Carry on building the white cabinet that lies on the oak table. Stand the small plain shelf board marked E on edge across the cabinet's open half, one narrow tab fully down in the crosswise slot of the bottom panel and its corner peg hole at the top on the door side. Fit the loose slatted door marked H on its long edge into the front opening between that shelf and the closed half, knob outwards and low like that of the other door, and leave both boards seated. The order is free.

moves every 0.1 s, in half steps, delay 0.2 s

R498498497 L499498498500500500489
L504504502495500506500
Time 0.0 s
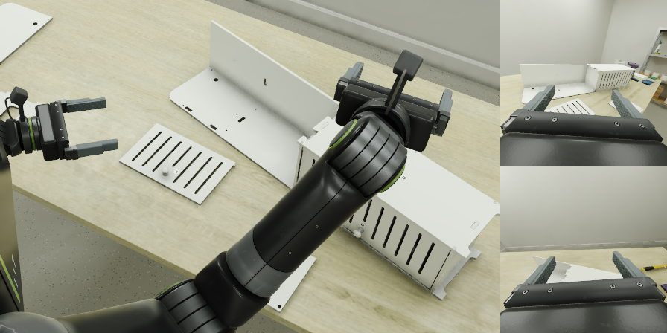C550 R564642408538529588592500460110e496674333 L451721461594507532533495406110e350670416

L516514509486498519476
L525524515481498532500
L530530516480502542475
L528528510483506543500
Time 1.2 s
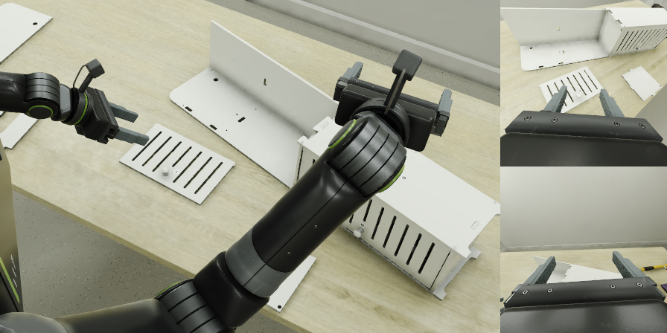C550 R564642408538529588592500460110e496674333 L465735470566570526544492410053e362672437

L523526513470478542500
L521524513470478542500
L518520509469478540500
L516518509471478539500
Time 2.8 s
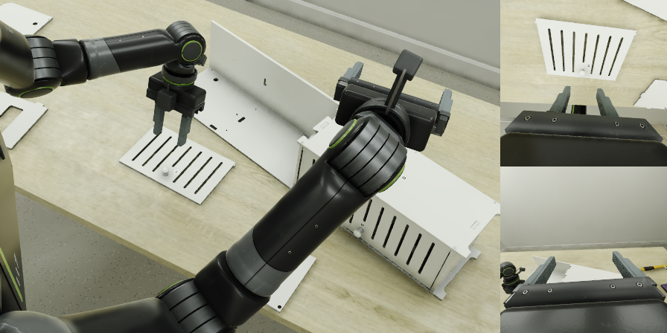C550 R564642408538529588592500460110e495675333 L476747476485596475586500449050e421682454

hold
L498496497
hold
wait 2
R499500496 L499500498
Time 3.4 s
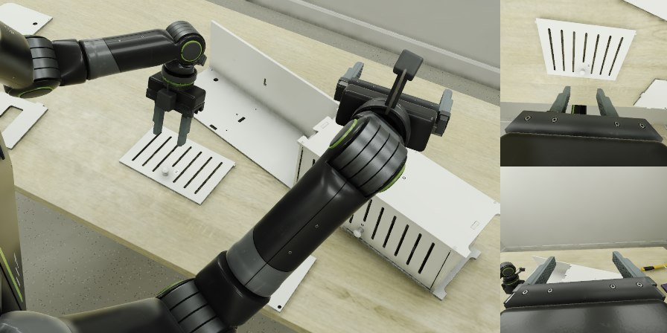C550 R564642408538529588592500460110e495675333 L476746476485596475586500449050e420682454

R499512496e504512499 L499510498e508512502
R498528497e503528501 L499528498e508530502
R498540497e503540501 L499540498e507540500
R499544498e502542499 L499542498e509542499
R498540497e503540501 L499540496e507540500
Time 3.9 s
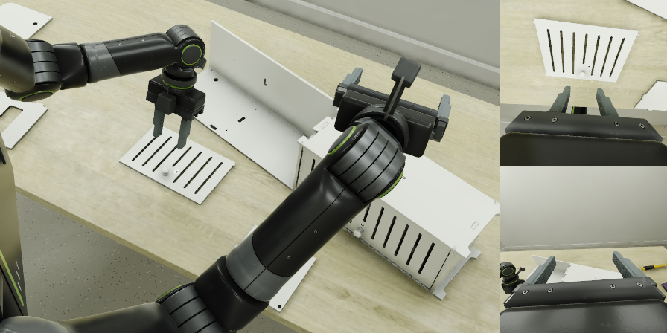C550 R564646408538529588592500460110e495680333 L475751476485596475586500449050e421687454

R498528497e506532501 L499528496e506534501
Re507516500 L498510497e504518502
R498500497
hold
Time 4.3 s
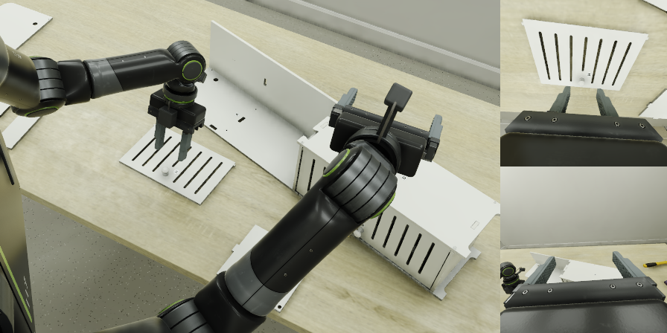C550 R564654408538529588592500460110e496687333 L476759476485596475586500449050e420694454

hold
hold
L493520493
L485540488500502500500
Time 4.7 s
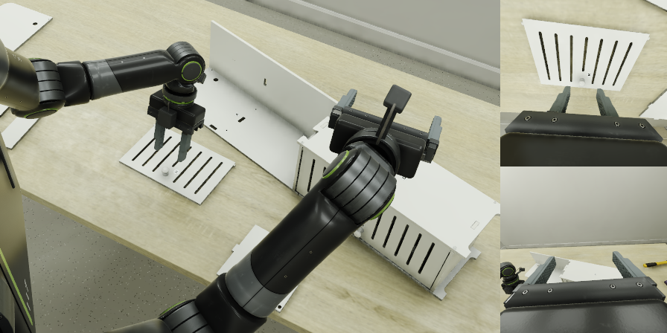C550 R564654408538529588592500460110e496687333 L475759476485596475586500449050e420694454

L485544486
L488538486500502500484
L490532490
L493526490
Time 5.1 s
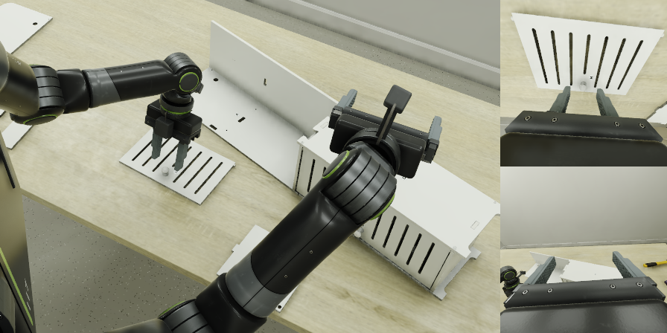C550 R564654408538529588592500460110e496687333 L473767474485596475586500448050e420697450

L497512495
L498502497
hold
L499498498500500500466
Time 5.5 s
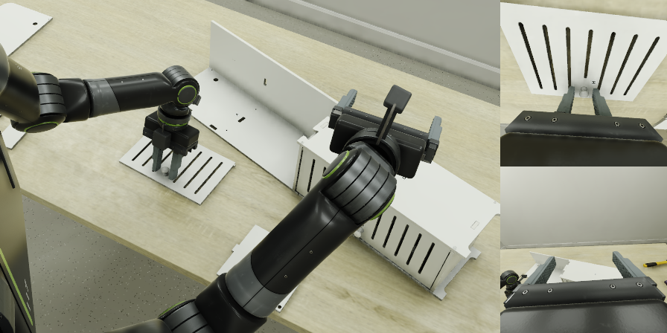C550 R564654408538529588592500460110e496687333 L472772473484595475585500448034e421698449

hold
hold
hold
hold
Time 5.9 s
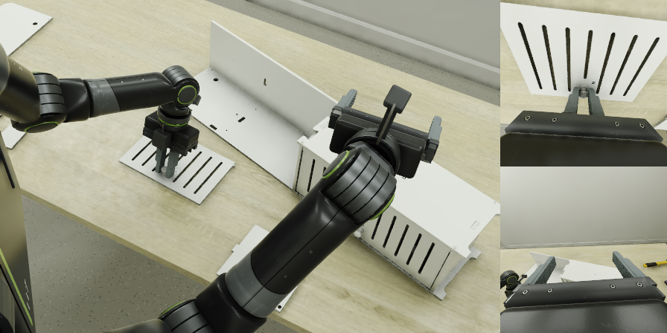C550 R564654408538529588592500460110e496687333 L472772473484595475585500448016e421698449

hold
L503480498505500497500
L510464500512500492500
L518466505519502485500
L526476506525504480500
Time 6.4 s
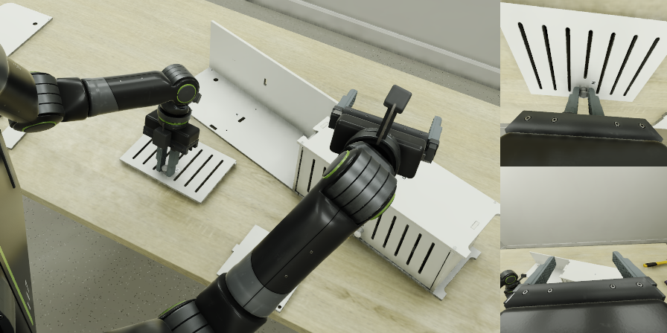C550 R564654409538529588592500460110e496687333 L473768473487597479585500448016e418698449

L531484506530504480500
L532488505530502477500
L532490505530502477500
L532494505530504477500
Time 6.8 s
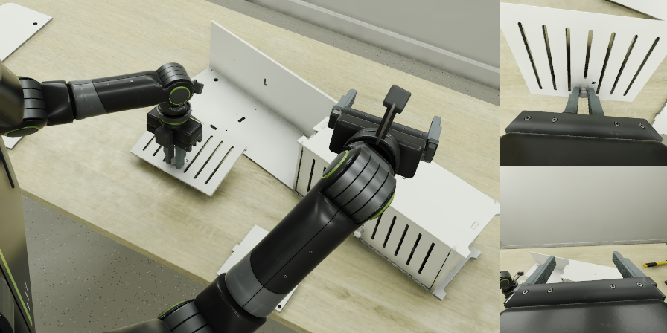C550 R564654408538529588592500460110e496687333 L480765475502600499584498445016e412700446

L535494505530504477500
L534494504530502480500
L532494505530502480500
L535496505530504477500
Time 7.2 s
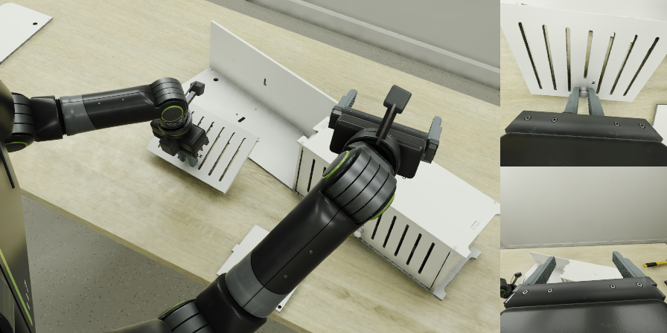C550 R564654408538529588592500460110e496687333 L488764476519596521582496443016e409704439

L535496505530504477500
L535496505530504477500
L535498505531504479500
L533498506531502479500
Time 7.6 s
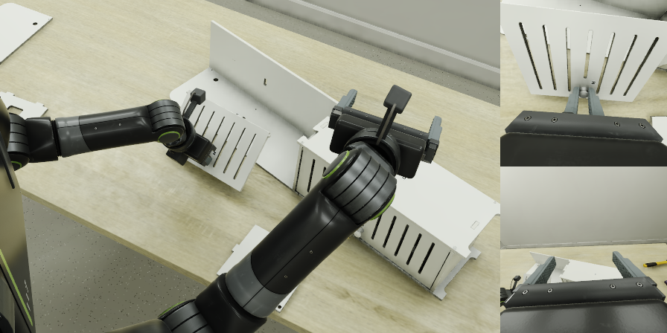C550 R564654408538529588592500460110e496687333 L496763478535584541580496440016e408707430

L534498508530502477500
L536496507530502477500
L536496507530504477500
L536498510531504479500
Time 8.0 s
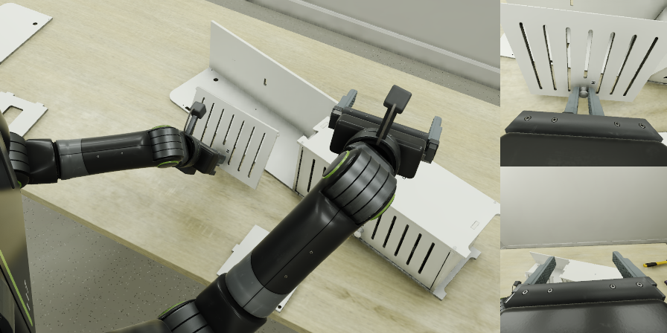C550 R564654408538529588592500460110e496687333 L504763480549566557578497437016e410710422

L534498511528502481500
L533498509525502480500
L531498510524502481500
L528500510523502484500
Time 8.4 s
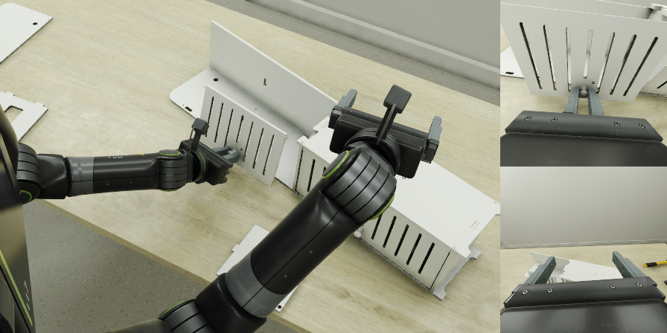C550 R564654408538529588592500460110e496687333 L512763482559544568576498435016e416712419

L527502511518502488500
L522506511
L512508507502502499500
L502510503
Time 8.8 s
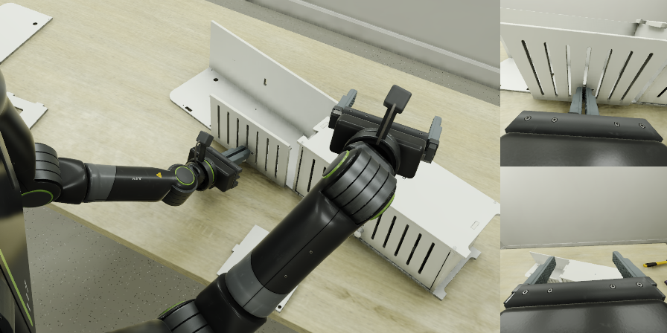C550 R564654408538529588592500460110e495687333 L518764485563530571575500434000e425711419

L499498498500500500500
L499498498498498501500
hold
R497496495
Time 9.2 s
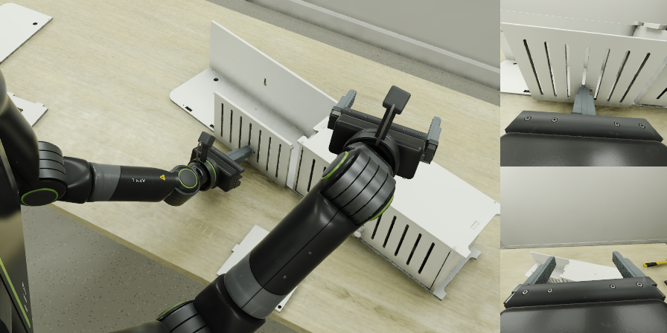C550 R564654409538529588592500460110e496687333 L518764485564529572575500434000e426711419

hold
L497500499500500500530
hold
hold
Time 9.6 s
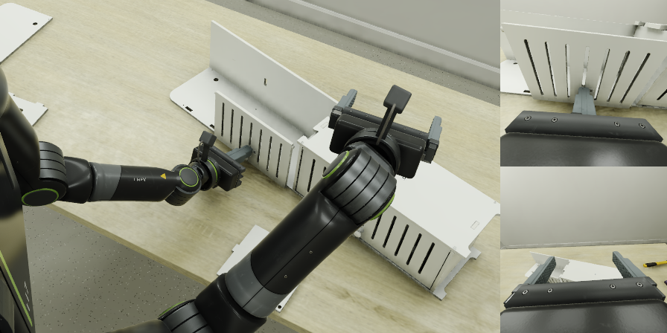C550 R564654408538529588592500460110e496687333 L518764485563529572575500434000e426711420

hold
hold
L499494498
L498498497
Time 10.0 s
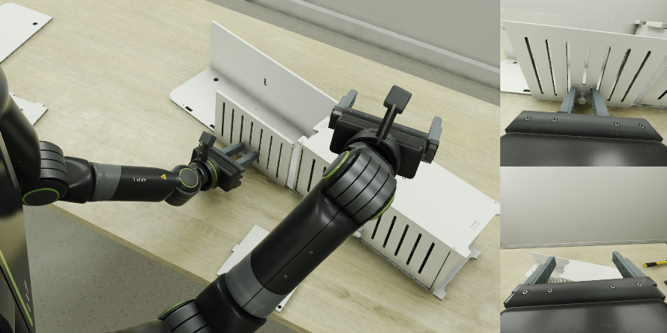C550 R564654409538529588592500460110e495687333 L518764485563529572575499434030e426711420

L497508495500502500500
L495514496
L493518497498504501500
L496514498
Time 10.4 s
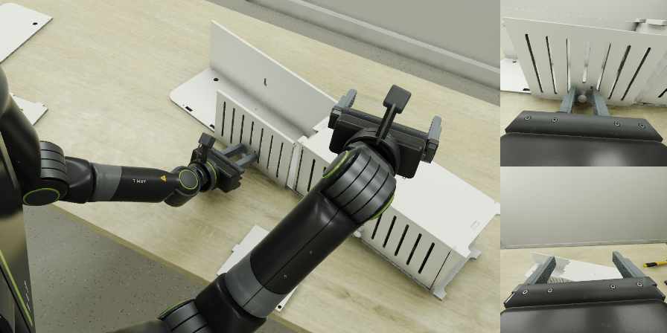C550 R564654408538529588592500460110e495687333 L518766485564529571574500433030e426711420

hold
L499500498
hold
hold
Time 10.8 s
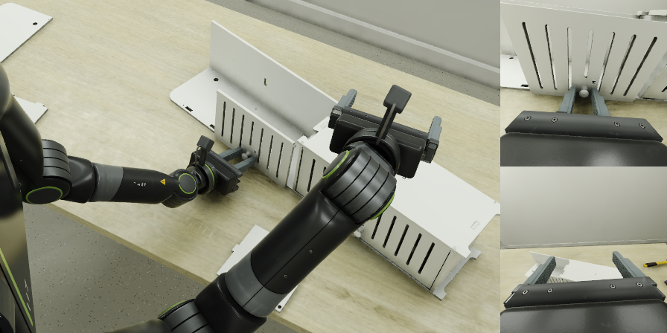C550 R564654408538529588592500460110e495687333 L518769485565530570573499432030e427711420

hold
hold
hold
L498494497
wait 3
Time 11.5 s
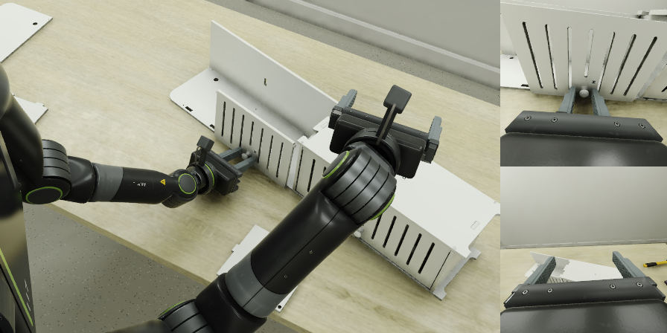C550 R564654408538529588592500460110e495687333 L517768485565530570573499432030e427711420

L499496498498500504500
L499494498496502508470
hold
L501496497
hold
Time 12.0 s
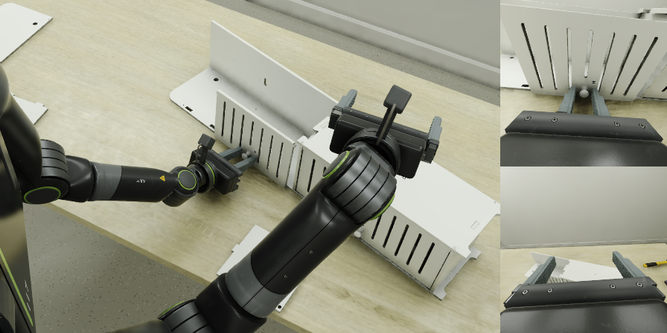C550 R564654408538529588592500460110e495687333 L517768485564534569573501432030e425711421

hold
hold
hold
hold
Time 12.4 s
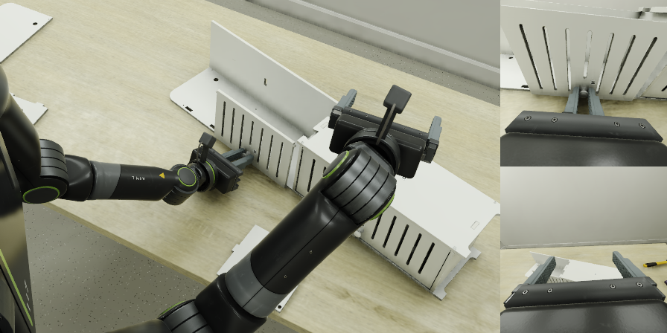C550 R564654408538529588592500460110e495687333 L518768485564534569573501431016e426711420

L498490497503498498500
L498484497505498494500
L499482498505498494500
L502486499505498497500
L502490499
hold
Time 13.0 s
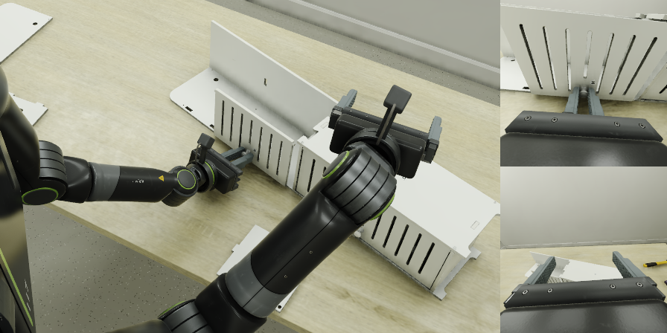C550 R564654408538529588592500460110e495687333 L518766485564530570574500432016e426711420

hold
hold
hold
L508496509502510499500
L518496519502522499500
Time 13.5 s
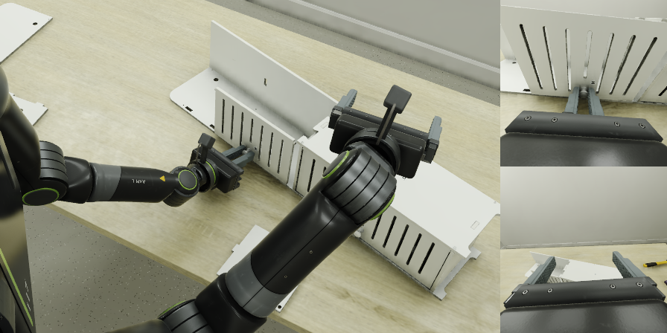C550 R564654408538529588592500460110e495687333 L518765485564529571574501433016e426711420

L520496523502528499500
L517500518502526499500
L517502510500520500500
L516502502500516500500
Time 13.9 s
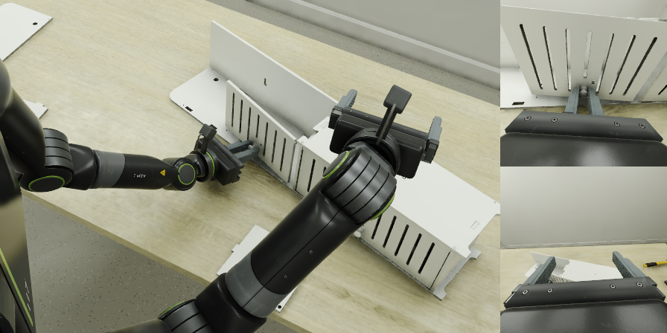C550 R564654409538529588592500460110e495687333 L522766490576528558561501420016e428708427

L513498494
L510496490
L508496490
L503496493
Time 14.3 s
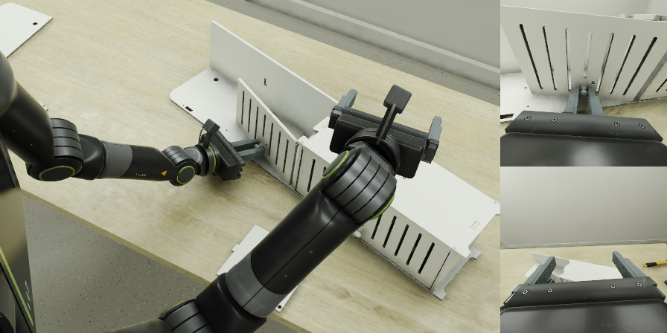C550 R564654408538529588592500460110e495687333 L525766490580528553555501416016e431707429

L503496498
hold
L501496497501498502500
L497496495501496502500
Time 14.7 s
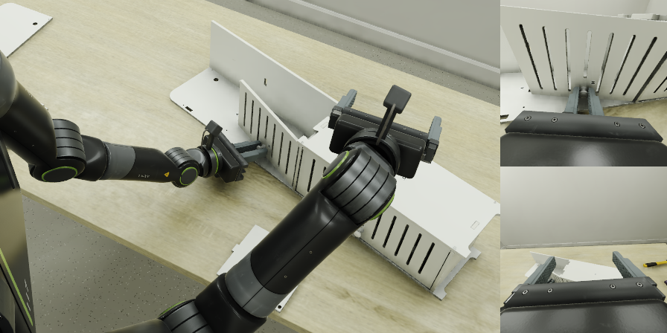C550 R564654408538529588592500460110e495687333 L526766489580528553555501416016e432707429

L493496490500490500500
L490496485500486500500
L488494482502482499500
L485496481502480499500
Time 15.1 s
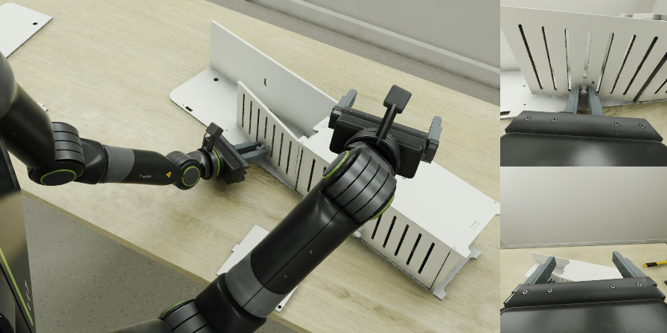C550 R564654408538529588592500460110e495687333 L525766488576528558560501420016e431708427

L484496480500478500500
L487496480499480498500
L490498485500488500500
L496496493500496500500
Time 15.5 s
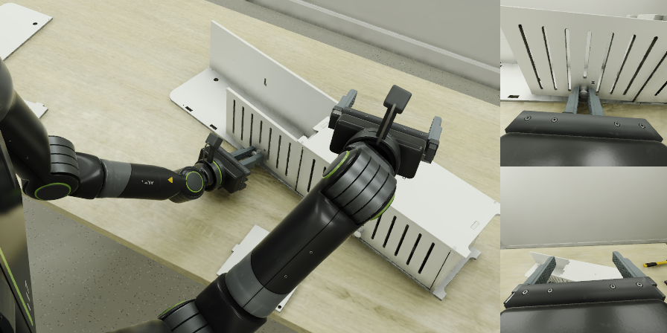C550 R564654408538529588592500460110e495687333 L522766484566528569572501431016e430710420

hold
hold
hold
L498498497500502500500
L498498497498502501522
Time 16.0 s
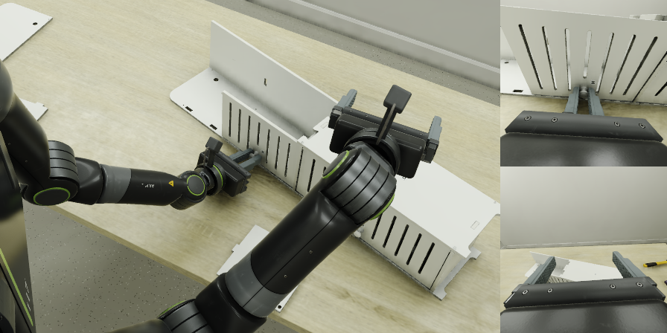C550 R564654408538529588592500460110e495687333 L522766484565528570573501432016e430710419

hold
hold
hold
hold
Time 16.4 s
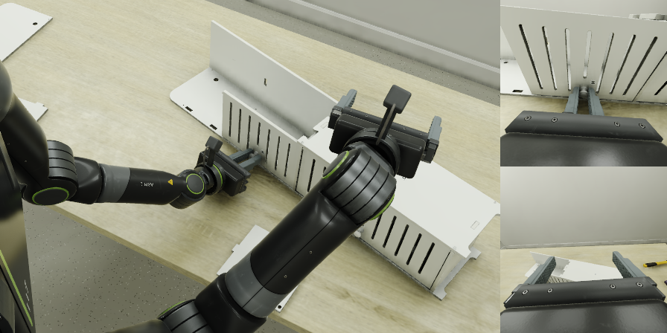C550 R564654408538529588592500460110e495687333 L522767484565529570573501431026e430710420

hold
L496496493
L479488480
L462478465
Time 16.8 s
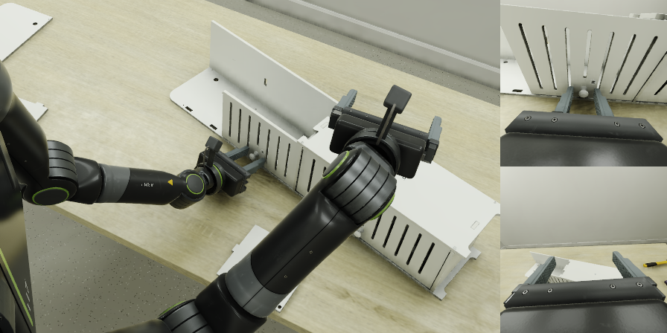C550 R564654408538529588592500460110e495687333 L522767483565529570573500431038e429710419

L450470469
L452468482
L469478494
L490490500
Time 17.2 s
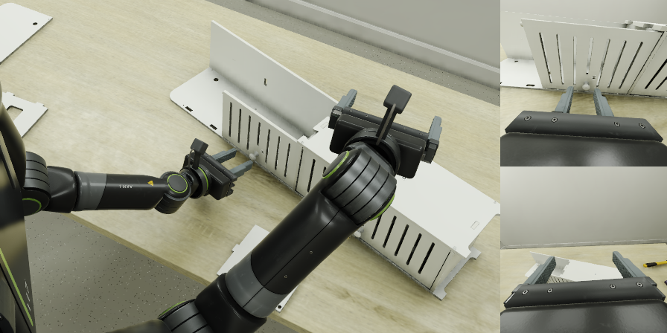C550 R564654408538529588592500460110e495687333 L512762478565530570573500431038e416713414

hold
hold
hold
hold
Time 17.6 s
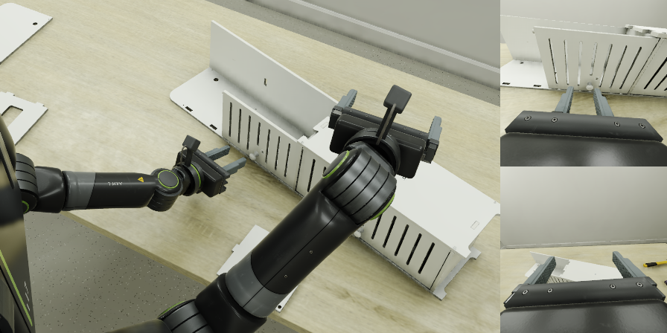C550 R564654409538529588592500460110e496687333 L511761478565530570573501431038e414712414

hold
hold
L501492480489492505509
L505486461477484509519
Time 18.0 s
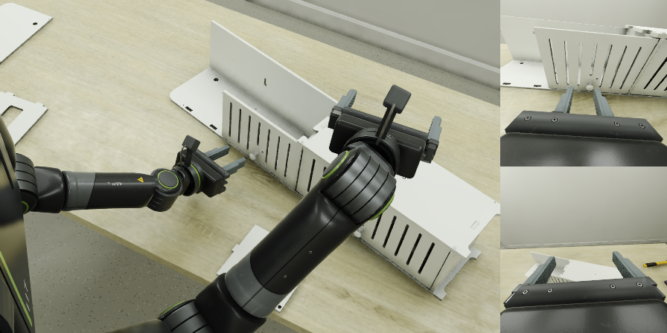C550 R564654408538529588592500460110e495687333 L511761478565529570573500431038e414712414

L509484443466478511500
L516486431459476511529
L522488422456474513500
L524492421454474514514
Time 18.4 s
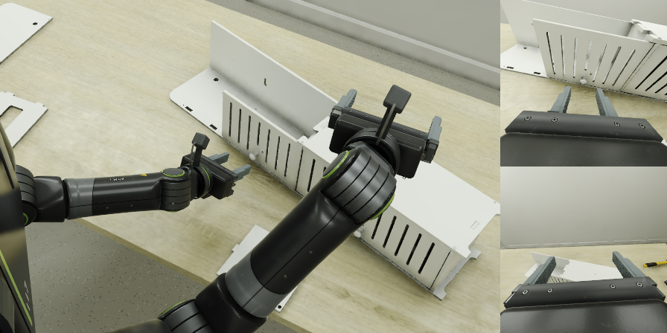C550 R564654408538529588592500460110e496687333 L513758467552550569583491444062e417714406

L525492420454474514500
L525494420454472514508
L525494420454472514500
L525496420454472514500
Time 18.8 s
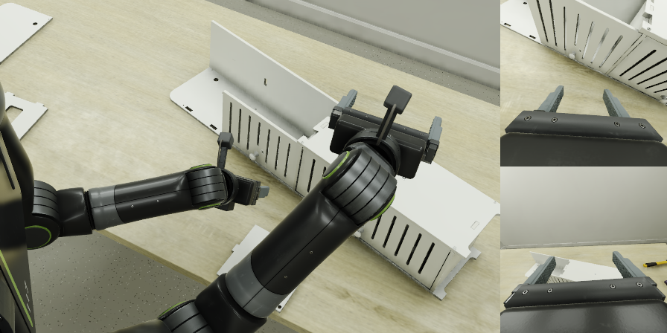C550 R564654408538529588592500460110e495687333 L519756450532577555593485466084e430713399

L525498420454472514500
L525500420454470514500
L525506423455472516500
L524510425457472515500
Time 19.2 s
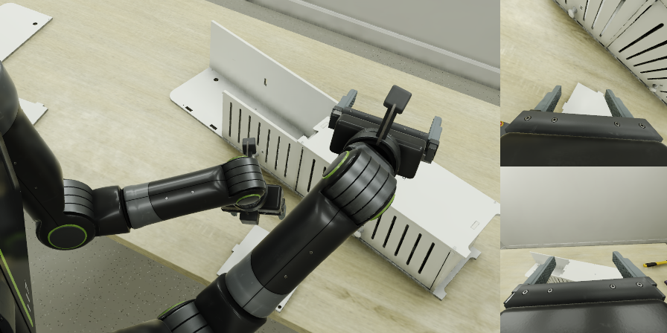C550 R564654408538529588592500460110e495687334 L524756432514595530599489491084e445709399

L519512439463476513500
L513514455471480510500
L506510477482488505500
L502502492
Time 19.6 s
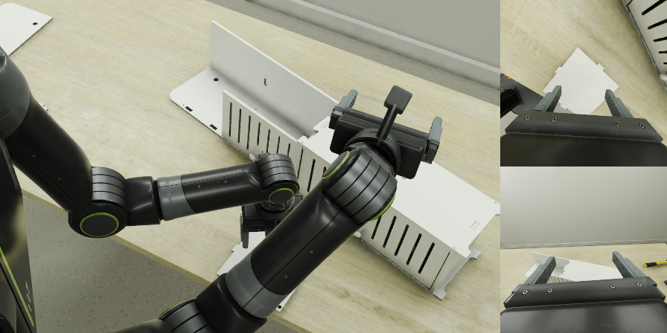C550 R564654408538529588592500460110e495687334 L529759418501600503599499510084e456705403

hold
L499498498500498500500
hold
L499500498500500500500
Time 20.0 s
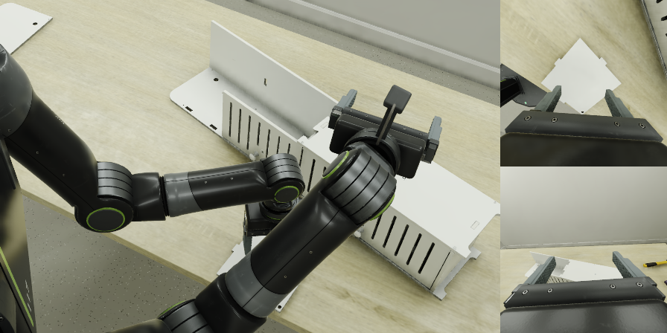C550 R564654408538529588592500460110e495687334 L529760417500600500599500513084e457704403

hold
L497498499
L497500499
L492524496
L486550493
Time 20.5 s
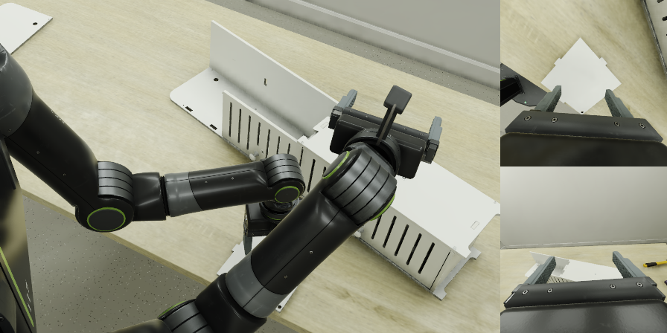C550 R564654408538529588592500460110e495687334 L529760417500600500599500513084e457704404

L486556493
L491546494
L492530498500502500500
L489518502500506500500
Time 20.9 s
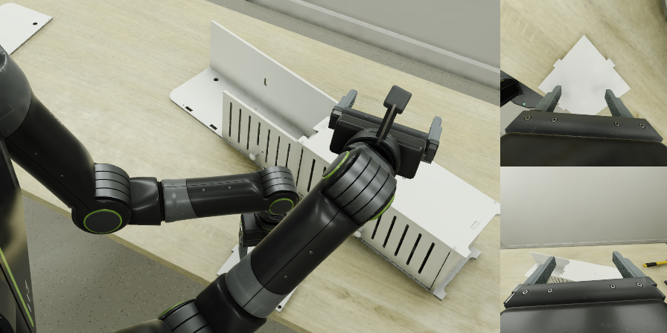C550 R564654408538529588592500460110e495687334 L527770416500600500599500513084e456705403

L472508512500514500500
L451508521500524500500
L434508528500530500500
L425508529500534500500
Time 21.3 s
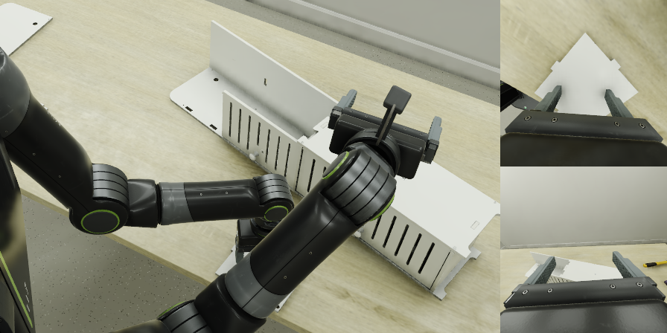C550 R564654408538529588592500460110e495687333 L524773418500600500600500505084e451707404

L421508527500538500500
L421508522500538500500
L421508520500536500500
L422508517500536500500
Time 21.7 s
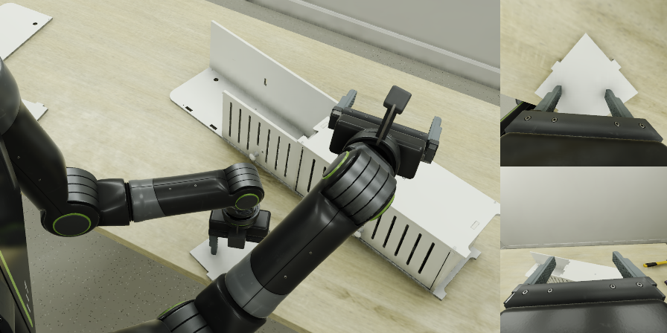C550 R564654408538529588592500460110e495687334 L509773424500600500598500478084e437711405

L426508512508532497500
L434508509518528490500
L438506506521526488500
L436506502518526490500
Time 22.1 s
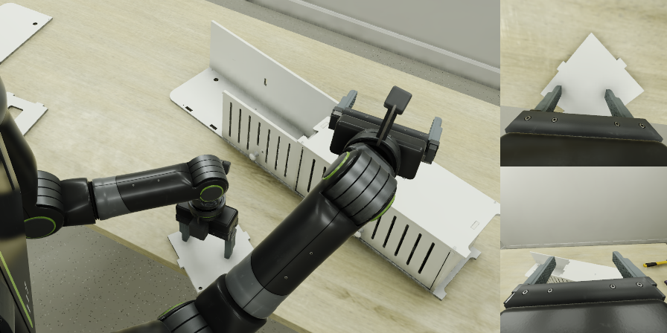C550 R564654408538529588592500460110e495687333 L495773427502600504589500455084e421714402

L435508501512528492500
L437506499505526497500
L456484499500518500500
L481456501
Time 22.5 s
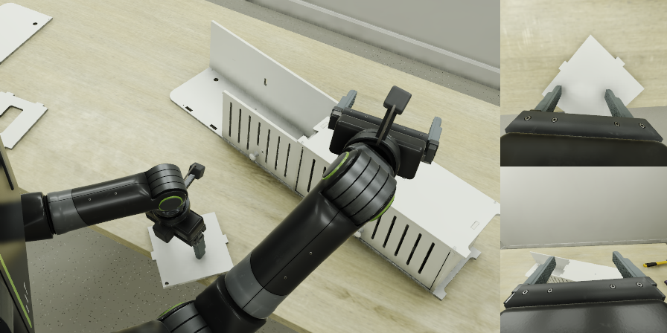C550 R564654408538529588592500460110e496687333 L482772428511598514578500438084e405713395

L497438499
L498442497
L498462497
L499484498
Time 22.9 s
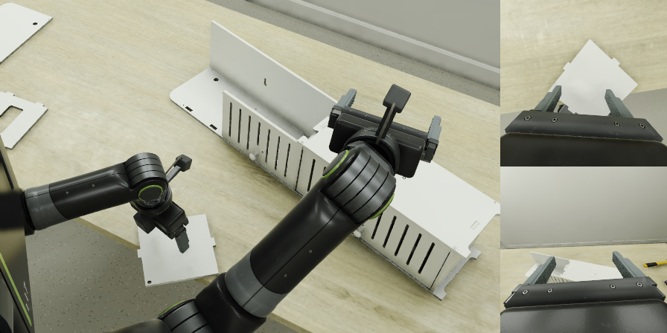C550 R564654409538529588592500460110e496687333 L478763428512598513575500433084e403713396

hold
hold
hold
hold
